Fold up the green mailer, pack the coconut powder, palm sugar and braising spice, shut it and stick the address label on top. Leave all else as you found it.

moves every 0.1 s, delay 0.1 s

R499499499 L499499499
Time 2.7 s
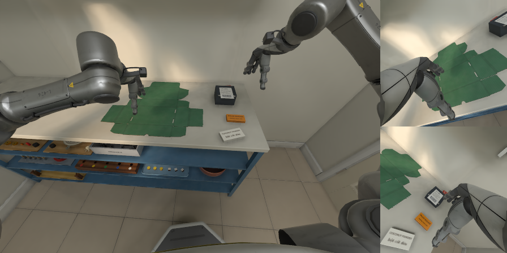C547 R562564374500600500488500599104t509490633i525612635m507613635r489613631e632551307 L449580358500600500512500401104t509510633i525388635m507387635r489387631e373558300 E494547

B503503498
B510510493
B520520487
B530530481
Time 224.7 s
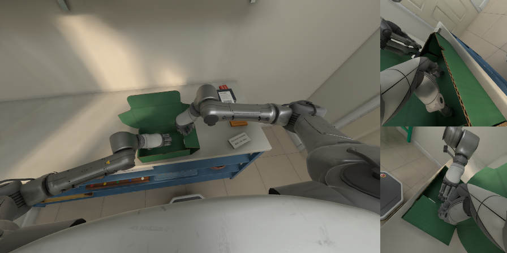C556 R496643337512599512403514482000t518548633i523557636m507555635r488559633e600595323 L458666330496594535403505475092t510504633i523396635m507396635r489395631e368608255 E492556

R498488505519498505500t492450500i500546497m499539499r500541497
R499490503519498505500t495469495i498526495
R500493501519497505500m499511497r500510497
R500498496519497504500
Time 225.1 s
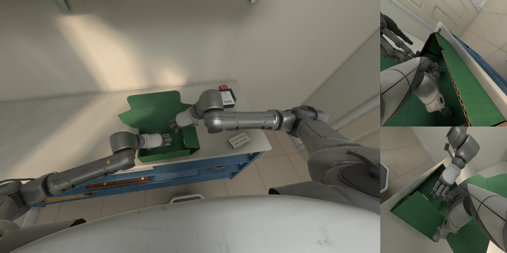C556 R495637340504593537402511483095t509495634i525607636m507606637r488611633e602598319 L458666330496594535403505475092t510504633i523396635m507396635r489395631e368608255 E492556

R500503492519498504500t500499500
R501508486519498503500m500501500
R503513481519498503500
R503517477520498503500
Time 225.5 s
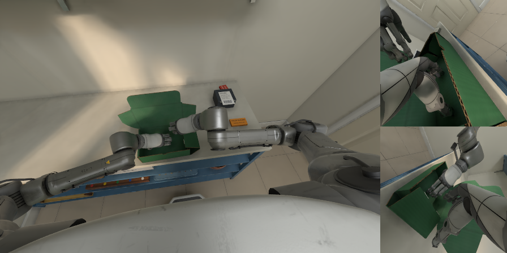C556 R495638338497580560402510482104t509490633i525612635m506613635r488613631e605608309 L458666330496594535403505475092t510504633i523396635m507396635r489395631e368608255 E492556

R503517477518498503500
R502512485512499502500
hold
hold
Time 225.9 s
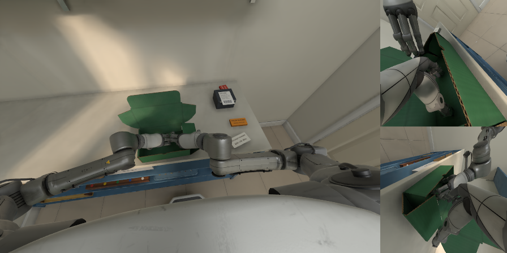C556 R496643331493563577402510482104t509490633i525612635m506613635r488613631e608619293 L458666331495593535403505475092t510504633i523396635m507396635r489395631e368608255 E492556

hold
R502501504497499506500t500503501i500498501m500498500r500498500
R505502507494499513500t501506501i500495501m500495500r500495500
R508504509493499516500t501509501i500492501m500492500r500492500
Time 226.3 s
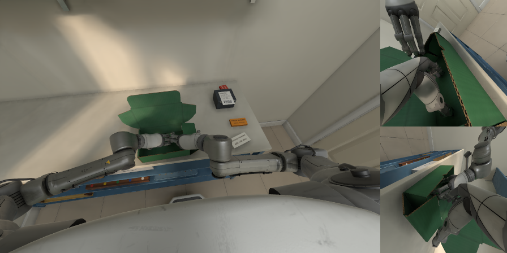C556 R496643332491564577402507482104t509491633i525612635m506612635r488613631e609619291 L458666330495594535403505475092t510504633i523396635m507396635r489395631e368608255 E492556

R509504510493498517500t502510500i500491500m500490500r500490500
R509504511493498517500t499500500i500501500m501500500r500495500
R509504511493499516500t500510501i500495501m500497500r500495500
R509505510493499516500t500501500i500499500m500497500r500498500
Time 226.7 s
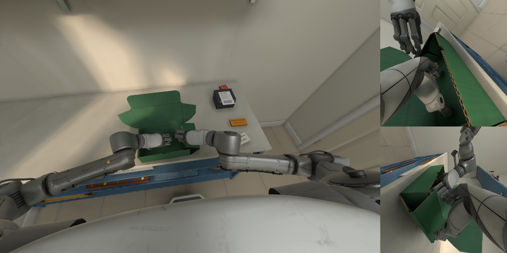C556 R498645335474567569404482480087t510501634i525603636m506603635r488602631e618616284 L458666331496593535403505475092t510504633i523396635m507396635r489395631e368608255 E492556

R510505511494499516500t500500499i500499499r500497500
R510504511494499516500t500498499i500501499m500497500r500499500
R510504511493499516500i500498499
R509505511493499516500i500501500m500499500
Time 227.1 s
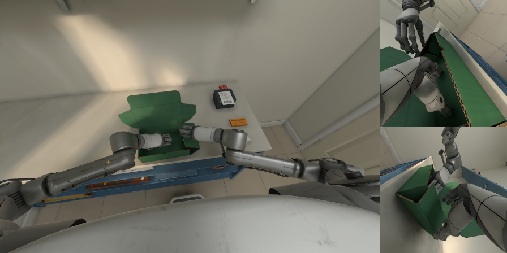C556 R502647340457566562411459482083t511502634i525602636m506600635r488599631e622616276 L458666331496593535403505475092t510504633i523396635m507396635r489395631e368608255 E492556

R506507510494499516500t500512501i500494501m500496500
R496513505496499511500t500499500i500498500m500499500
R486517502498500506500t500502500m500499500
R482508499499500502500t499495499m500502500
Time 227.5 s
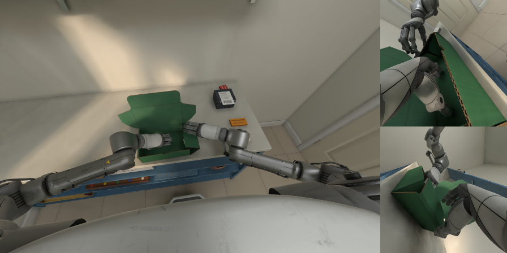C556 R503650343443561555421440485073t512508635i525598636m506597635r488599631e622618273 L458666331496593535403505475092t510504633i523396635m507396635r489395631e368608255 E492556

R483495497
R483488497m500501500
R483489497
R482491496
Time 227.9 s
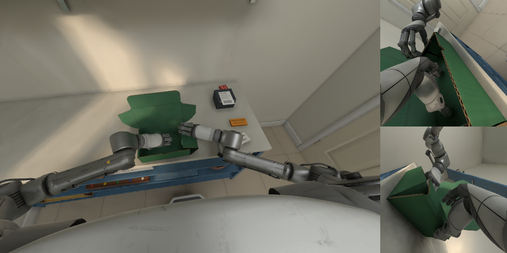C556 R496650342442560555423438486080t511503634i525599636m506599635r488599631e616622274 L458666331496593535403505475092t510504633i523396635m507396635r489395631e368608255 E492556

R483493496500500499500t500501500i500499500m500498500r500498500
R489497499501500496500t500501500i500495500m500495500r500495500
R496502502502500492500t500501500i500492500m500492500r500492500
R501504503502500489500i500490500m500490500r500490500
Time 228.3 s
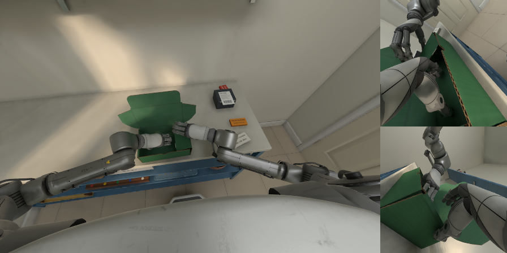C556 R490648341443562555421440486079t511501634i525597636m506596635r488597631e613624276 L458666331496593535403505475092t510504633i523396635m507396635r489395631e368608255 E492556

R501505503502500488500i500490500m500489500r500490500
R501505503502500488500i500495500m500495500r500495500
R501505503502500488500i500495500m500495500r500495500
R501504503502500488500t500505501i500499500m500499500r500494500
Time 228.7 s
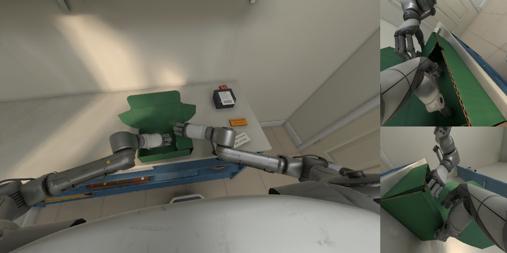C556 R490650343454568557412455484067t511501634i525585636m506584636r488586631e613621283 L458666331496593535403505475092t510504633i523396635m507396635r489395631e368608255 E492556

R500504502502500489500t501515500i500494499m500497499r500495500
R500505502501500491500t501526499i499489498m500495498
R500507502500500494500t501530497i499486497m500493498
R500509501t500522497
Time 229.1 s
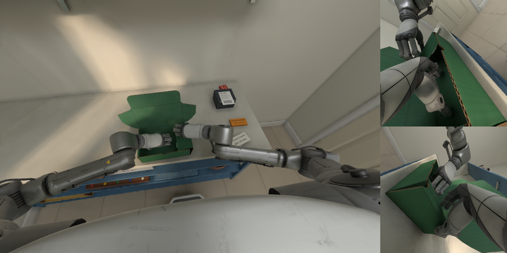C556 R491652344465572559406469483049t513514634i524579635m506581634r489580631e613617290 L458666330496593535403505475092t510504633i523396635m507396635r489395631e368608255 E492556

R499509500500500499500t500521495i499483497m500487499r500497500
R498510499500499499500t500519494i499484497m500487498r500493500
R497510499500499499500t500520494i500486497m500488499r500491500
R497508499502500497500t500522493i500492498m500492499r500490500
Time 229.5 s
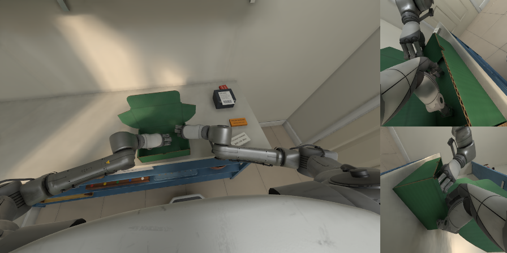C556 R492655344468573560405472483020t515529633i523562632m506567633r489577631e612617291 L457666331496593535403505475092t510504633i523396635m507396635r489395631e368608255 E492556

R497507499504501495500t500522494i500495500m500495500r500490500
R496506499504501494500t499523493i500496500m500495500r500490500
R496506499504500494500t499522493i499494499m500495500r500491500
R496506499505500494500t499522493i499494498m500495499r500493500
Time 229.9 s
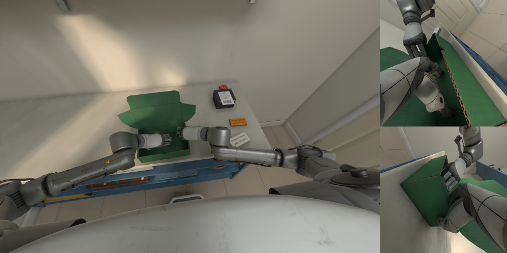C556 R492658345473572564404480483008t516534632i524556632m506559632r489564632e611618291 L457666331496593535403505475092t510505633i523397635m507396635r489395631e367608255 E492556

R496506500505500494500t498521493i499495499
R496507500505501494500t498521493i500496499r500499500
R497507501504501494500t498521493r500497498
R498508501504500494500t497520493
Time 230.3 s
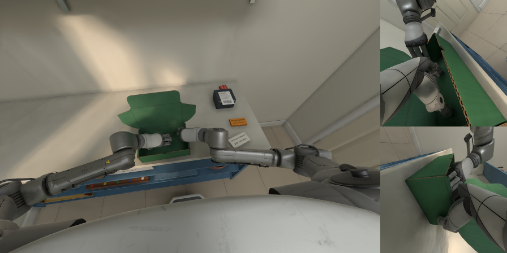C556 R493658345480569569402490482005t516535632i523554632m506556632r489558632e609619292 L457666331496593535403505475092t510504633i523396635m507396635r489395631e368608255 E492556

R499508502504500493500t497520493r500497498
R500509502505500493500t497524492i499491498m499493499
R501509503505500493500t497523492m499493498
R502510503504500493500t496522492i498490496m500492497r500499500
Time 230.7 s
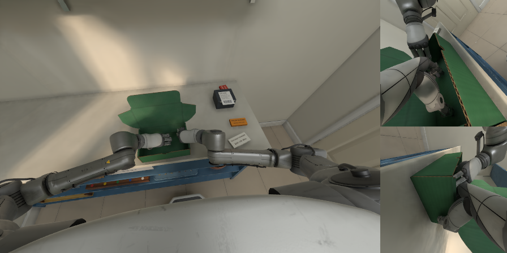C556 R493660346487566574402501482004t516536632i525556634m506556633r488556630e607620293 L458666331495593535403505475092t510504633i523396635m507396635r489395631e368608255 E492556

R503510504503500493500t496522492i497489495
R503510505502500495500t502523492i497487494m500494498r500498499
Rt502523492
Rt502523492
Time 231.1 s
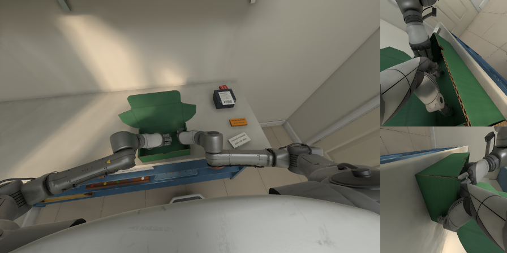C556 R493660346491562578402510481004t516536632i525556634m507555633r488555630e606620295 L458667331495593535403504475091t510503633i523395635m507396635r489395631e369608256 E492556

Rt502523491
Rt502523491
Rt502523491
Rt502523491
Rt502523491
Rt502523491
Rt502523491
Rt502521493i496488495
R504511504501501499500t501517495i497490496m499496499r501500500
R504513504502501500500t501514496i498491497
R504513504503501500500t500512497i499492497m500496499r500501500
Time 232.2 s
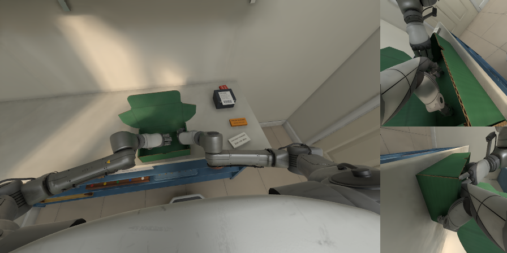C556 R494661346492562578402510482004t516536632i524557635m506556634r489555630e605621294 L458666331495593535403504475091t510503633i523395635m507396635r489395631e368608256 E492556

R504511503503500499500t500510497
R504511503503500495500t500509497i499493497m500497498
R505510504503501491500t500509497r500501501
R505509504504501490500t500509498
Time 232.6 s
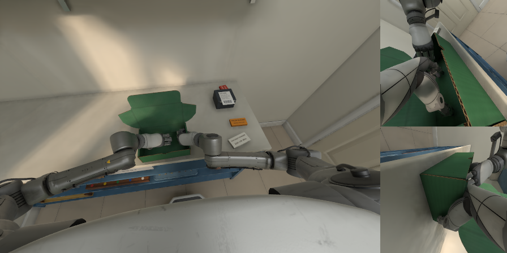C556 R494662346493560580402513482005t516536633i525557635m506556635r489556630e604622293 L458667331495593535403504475091t510503633i523395635m507396635r489395631e369608256 E492556

R506508503505501489500t500508498i498493497m500497499
R506508503505501489500t500507498i498492497r500499500
R506508503505502488500t500506498e490499510
R506508504505503487500t500506499e488500510
